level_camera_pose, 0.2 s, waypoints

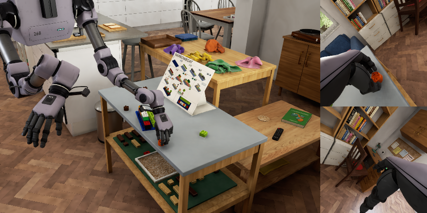R -349 528 792, -16 96 -25, -18 -27 -95, 96, tips 15 -12 123, 26 105 124, 5 106 125, -16 106 122, -40 102 103. L 13 843 1248, 0 100 0, -44 0 90, 34, tips 15 -23 124, 23 -72 125, 5 -72 125, -11 -40 67, -27 -38 60. Base. Camera 869, 0 46 89, 100 -1 0
R413632448484596475482473405096t500500500i500500500m500500500r500500500l500500500 L503711562500600500456500590034t500500500i500500500m500500500r500500500l500500500 B500500500

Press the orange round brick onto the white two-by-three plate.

L503712562500600500456500590011t500492500i499509500m500509500l500500499
